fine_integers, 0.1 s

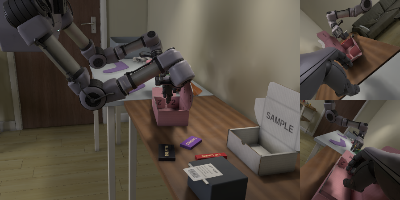R 524 -46 105, -2 36 -93, -2 93 36, 22, tips 15 28 124, 22 66 125, 5 66 125, -11 40 67, -27 37 59. L 529 281 82, 7 -23 -97, -6 97 -24, 54, tips 15 -12 125, 24 -81 126, 5 -82 126, -11 -40 66, -27 -37 60. Base. Camera 323 -1243 508, 10 94 -32, 99 -10 3
52429,-4624,10512,381,-30769,-5751,2238,1501,2825,12421,2211,6553,12545,500,6574,12547,-1126,3967,6650,-2700,3739,5936,52900,28115,8191,-1020,30598,-3660,5410,1512,-1221,12451,2356,-8092,12560,500,-8169,12562,-1130,-4001,6600,-2698,-3729,5953,0,0,0

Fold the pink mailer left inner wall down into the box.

52572,-4031,9747,381,-30773,-5750,2154,1504,2923,12421,2204,6406,12544,500,6421,12549,-1128,3983,6712,-2658,3755,5899,52899,28009,7526,-1019,30599,-3662,5447,1505,-1255,12449,2380,-8087,12560,500,-8177,12558,-1136,-4001,6610,-2647,-3702,5989,0,4,-1
